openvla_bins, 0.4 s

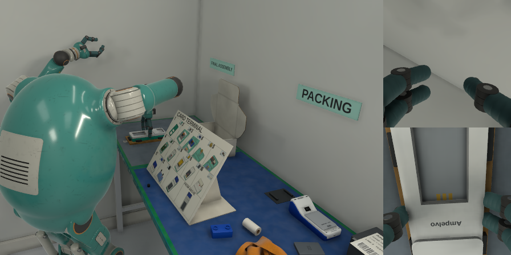R -244 25 1659, -4 93 37, -40 -35 85, 69, tips 0 -45 145, 12 41 146, -12 41 146. L -502 -449 1609, 55 -48 68, -56 -82 -13, 33, tips 0 26 146, 12 -24 147, -12 -25 147. Base. Camera 659, 4 -93 -35

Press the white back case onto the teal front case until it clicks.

128 134 130 128 128 128 110 128 129 127 128 127 127 128 127 128 128 128 128 128 128 128 67 128 128 128 128 128 128 128 128 128 128 128 128
